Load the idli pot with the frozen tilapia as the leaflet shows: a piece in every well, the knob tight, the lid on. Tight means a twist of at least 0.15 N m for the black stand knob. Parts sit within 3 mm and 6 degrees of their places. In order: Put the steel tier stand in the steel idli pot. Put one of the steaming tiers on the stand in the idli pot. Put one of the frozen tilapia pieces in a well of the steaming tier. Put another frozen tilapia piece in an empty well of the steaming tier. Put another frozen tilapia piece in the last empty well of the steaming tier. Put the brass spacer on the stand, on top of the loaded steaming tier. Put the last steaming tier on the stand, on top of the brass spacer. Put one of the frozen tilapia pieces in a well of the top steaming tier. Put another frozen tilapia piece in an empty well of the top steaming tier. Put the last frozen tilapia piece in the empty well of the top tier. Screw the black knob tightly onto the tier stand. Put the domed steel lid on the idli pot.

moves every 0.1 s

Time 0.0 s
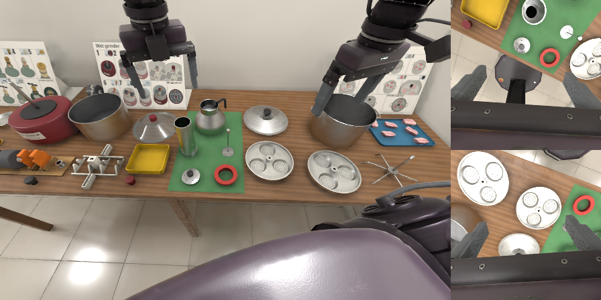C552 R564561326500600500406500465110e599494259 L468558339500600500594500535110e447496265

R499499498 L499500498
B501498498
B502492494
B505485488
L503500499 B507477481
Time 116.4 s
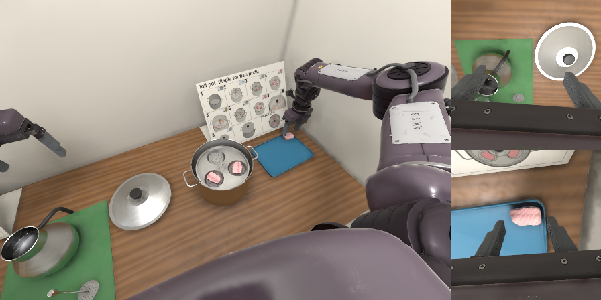C552 R577644387500600500590500543059e587546318 L384587309500600500594500535110e389505233

hold
hold
R500505499500502500500
R500511498500503500500
R500514498500502500500
R500513498501501500500
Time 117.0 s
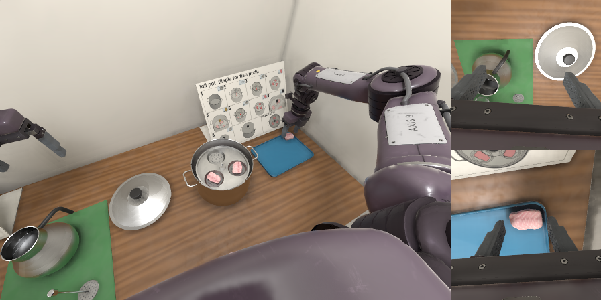C552 R577648387500600500592500540059e586549318 L384587309500600500594500535110e389505233

R500507498
R500501498
hold
R500499498500500500479
hold
hold
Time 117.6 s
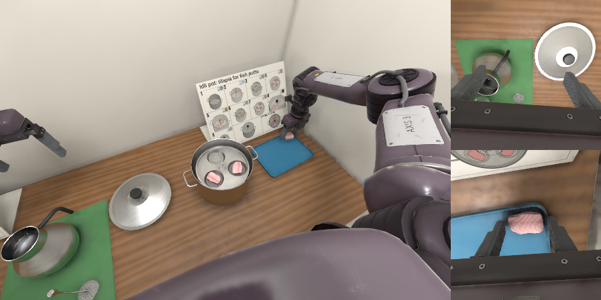C552 R577650387500600500592500540059e586550318 L384587309500600500594500535110e389505233

hold
hold
hold
hold
hold
R499492498
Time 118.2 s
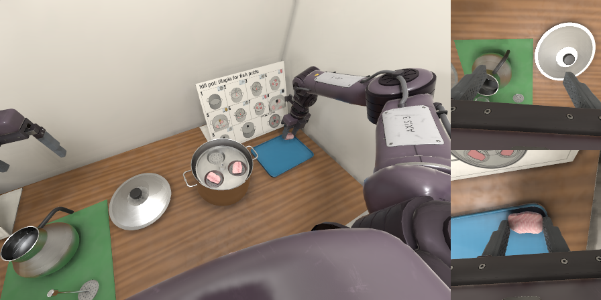C552 R577650387500600500592500540046e586550318 L384587309500600500594500535110e389505233

R497483497
R490470493
R480462488
R468462481
R457466474499499500500
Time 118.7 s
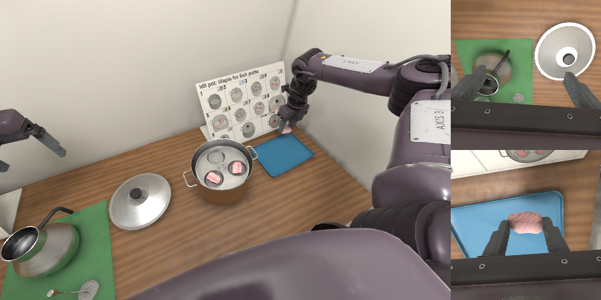C552 R566633381500600501592500540046e591542315 L384587309500600500594500535110e389505233

R452469472
R450471473e493482502
R450471473499499500500e486478505
R451472472e483477505
R450474471500499500500e480477505
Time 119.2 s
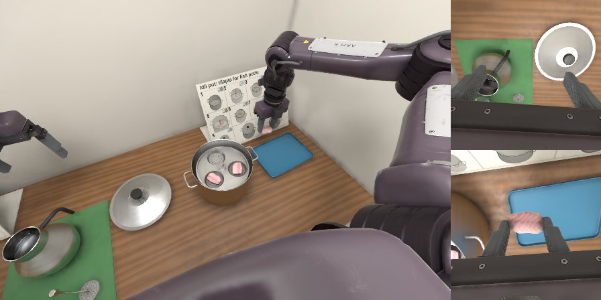C552 R538618367500600500591500541046e589533314 L384588309500600500594500535110e389506233

R449476471e476476505
R448483470500499500500e473482507
R447489470e467483508
R446495470499499500500e463486509
R447498471e463492509
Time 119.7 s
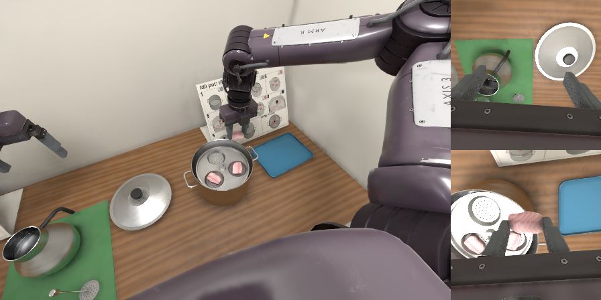C552 R508612351501600500590499543046e574522318 L384588309500600500594500535110e389505234

R453500473500499501500
R461501477500499501500
R474505484
R486508492500499501500
R496506497
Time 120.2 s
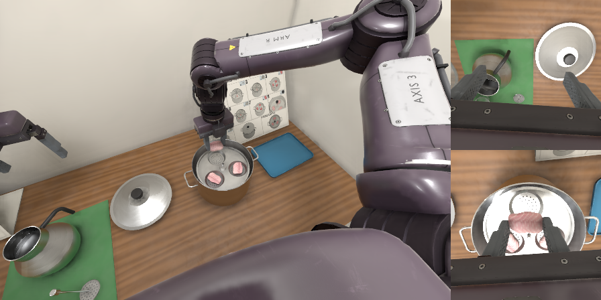C552 R492614343500600500590500544046e561523321 L384588309500600500594500535110e389505234

R501501499
hold
hold
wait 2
R502500500
hold
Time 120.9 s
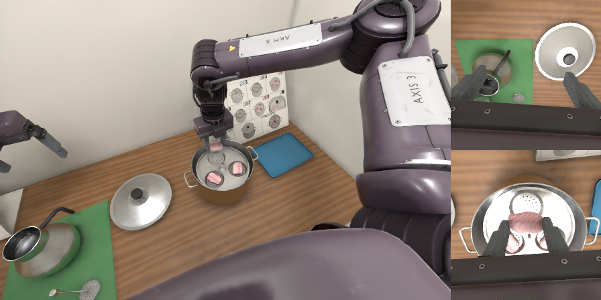C552 R492614343500600500590500544046e561523321 L384588309500600500594500535110e389506234

R502499500
hold
hold
hold
R501503499500497500500
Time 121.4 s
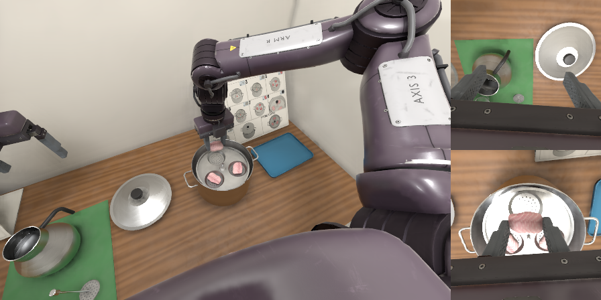C552 R493614343500600500589500545046e561523321 L384588309500600500594500535110e389506234

R501507498500493500500
R501513498500491500500
R501520498500492500500
R502525499
R501526499
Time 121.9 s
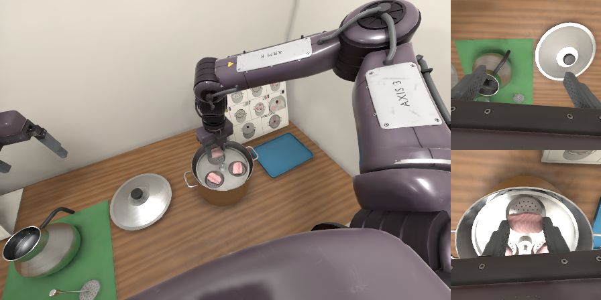C552 R493625343500600500584500555046e559527323 L384588309500600500594500535110e389505234

R501521499
R501514499501499500515e494505502
R501507499500499500513
hold
hold
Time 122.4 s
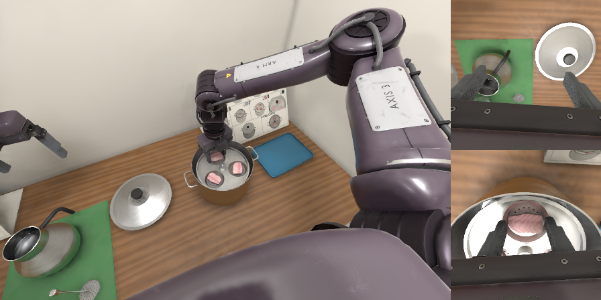C552 R493631342500600500583500556061e558530324 L384588309500600500594500535110e389505234

hold
hold
hold
hold
R501493499
R502485500
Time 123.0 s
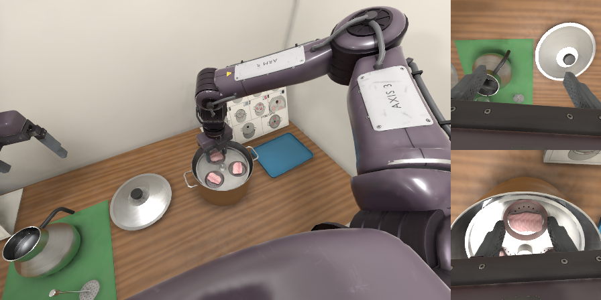C552 R493629342500600500583500556059e558529324 L384588309500600500594500535110e389505233

R504473502
R508464505
R518465512
R529472522
R538484530e519493493
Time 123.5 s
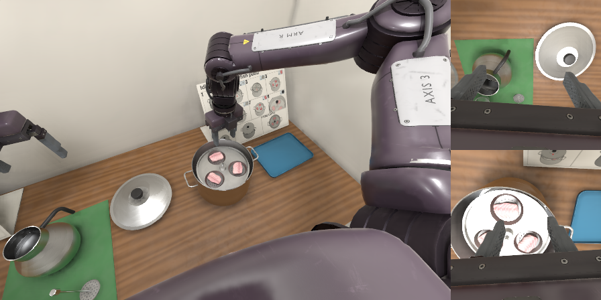C552 R500613349500600500583500556059e566522320 L384588309500600500594500535110e389506234

R543494535e518498495
R545499536e516502497
R545500536e512503498
R540500532e508503498
R534500526
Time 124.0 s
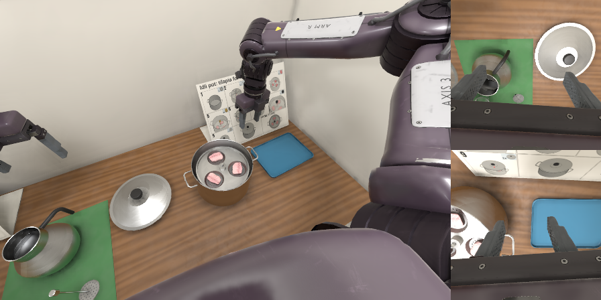C552 R525612370500600500583500556059e575522317 L384588309500600500594500535110e389505233

R524500518
R514501510
R506501504
hold
hold
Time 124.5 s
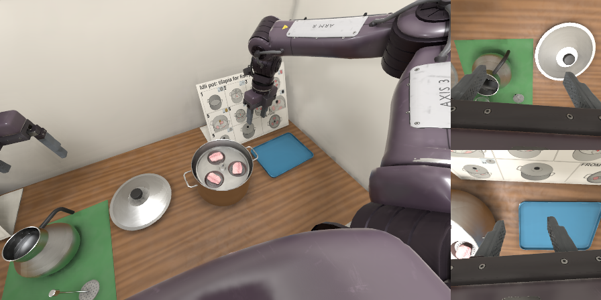C552 R531612374500600500583500556059e576523317 L384588309500600500594500535110e389505233

hold
hold
hold
R500499498
hold
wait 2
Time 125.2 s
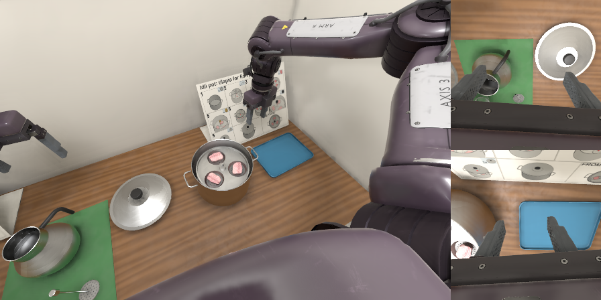C552 R531612374500600500583500556059e576523317 L384588309500600500594500535110e389505233

B499502502
B498510508
B495521517
B492531526
B489540534
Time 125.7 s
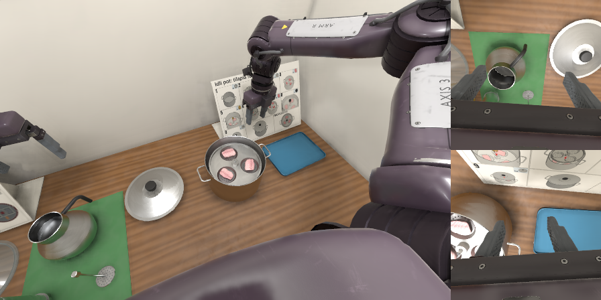C552 R530613373500600500583500556059e578523316 L383587308500600500594500535110e389505235

B487547541
B486553545
B484556548
B484557549
B484556549
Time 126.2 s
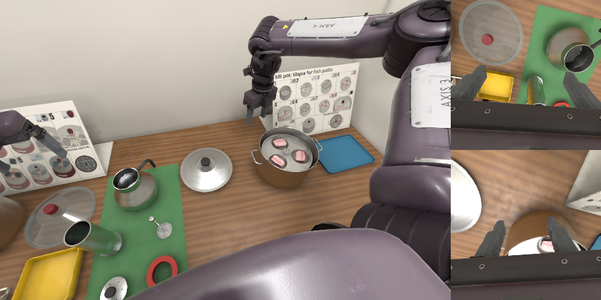C552 R531612374500600500583500556059e577523317 L384588308500600500594500535110e389505233

B485554547
B486550543
B488544538
B490537531
B493527523
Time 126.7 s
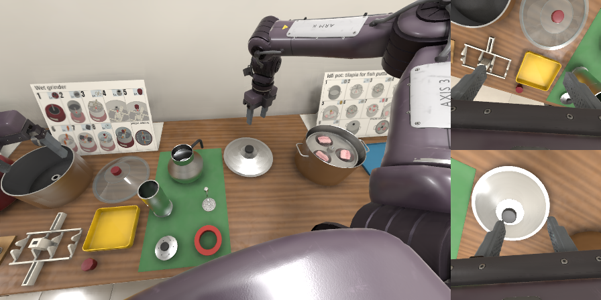C551 R532612374501600500583499556059e580523318 L385588309501600501594499535110e392505236

B495517514
B498506506
hold
hold
hold
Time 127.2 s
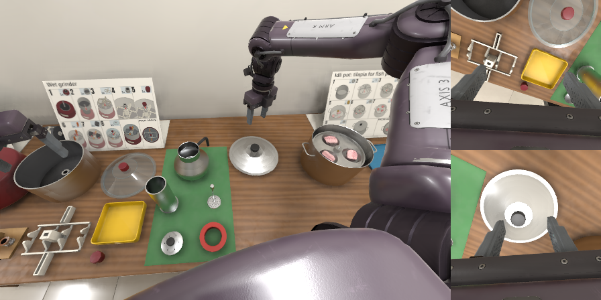C552 R531613374500600500583500555059e575523317 L384587309500600500594500535110e388505233

hold
hold
hold
hold
hold
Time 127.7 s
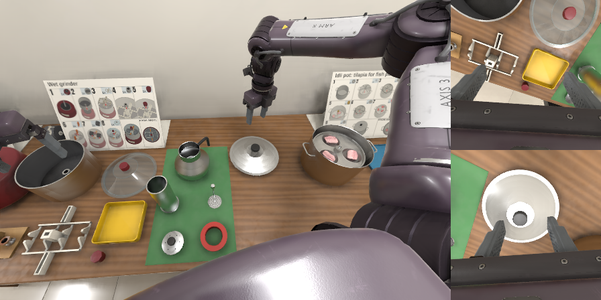C552 R531612374500600500583500556059e576523317 L384588309500600500594500535110e389505234

L496501498500501500460
L487505495500502500460
L474510491500503500460
L462515487500504500500
L453519483500505501460
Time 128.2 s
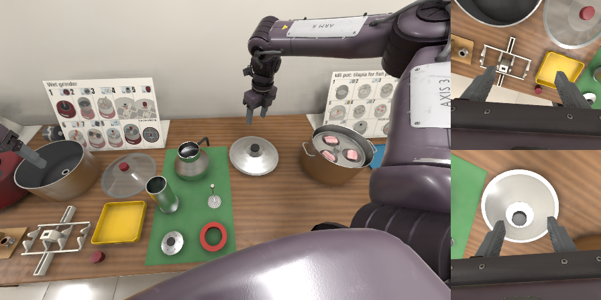C552 R531612374500600500583500556059e576523317 L370593305500600500596500529077e386509232

L448521480500506501468
L448522476500507500500
L450523473500507500500
L453523470500506501500
L455522466500506501500
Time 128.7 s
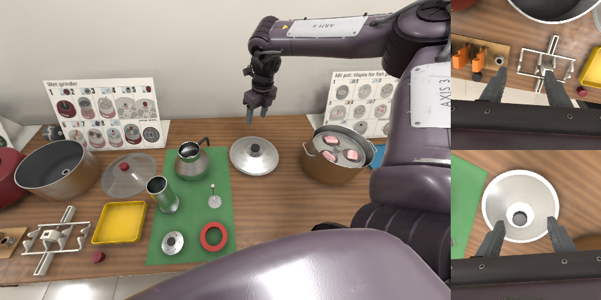C552 R531612374500600500583500556059e577523317 L342606291500600500599500517052e378521227

L457522463500507501500
L460522461500507501500
L463521458500507501500
L466523456500507501500e492526487
L472530460500506500500e493531489
